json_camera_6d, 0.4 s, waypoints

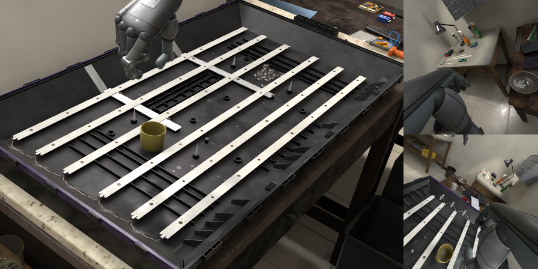R -100 -114 1066, -13 81 57, -60 39 -70, 27, tips 20 25 128, 20 87 130, 7 52 88, -12 48 78, -26 46 70. L -208 338 310, -12 82 56, 98 2 18, 114, tips 18 13 147, 25 -124 148, 5 -124 149, -15 -125 145, -33 -123 122. Camera 702, 12 -82 -56
{"right": {"position": [-0.100, -0.114, 1.066], "rotation": [0.790, 0.431, -0.437, -0.600, 0.392, -0.698], "gripper": 0.027, "thumb": [0.020, 0.025, 0.128], "index": [0.020, 0.087, 0.130], "middle": [0.007, 0.052, 0.088], "ring": [-0.012, 0.048, 0.078], "little": [-0.026, 0.046, 0.070]}, "left": {"position": [-0.208, 0.338, 0.310], "rotation": [-0.134, -0.576, 0.806, 0.983, 0.022, 0.180], "gripper": 0.114, "thumb": [0.018, 0.013, 0.147], "index": [0.025, -0.124, 0.148], "middle": [0.005, -0.124, 0.149], "ring": [-0.015, -0.125, 0.145], "little": [-0.033, -0.123, 0.122]}}

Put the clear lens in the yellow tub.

{"done": true}
